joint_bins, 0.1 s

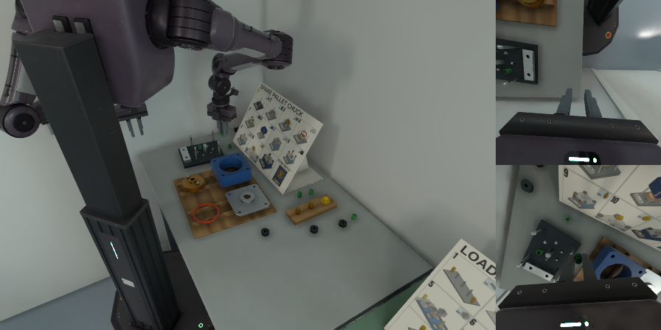R joints 63 29 -98 88 -67 -23 -24, 418 -108 884, 0 0 -100, -19 -98 0, 14. L joints -40 8 -10 129 0 -89 57, 248 183 922, 0 0 -100, -71 71 0, 23. Torso joints 899. Base. Camera -604 -623 1590, 73 29 -61, 36 -93 -2

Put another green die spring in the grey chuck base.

130 113 127 115 127 130 119 0 128 128 128 128 128 128 128 53 128 128 128 128
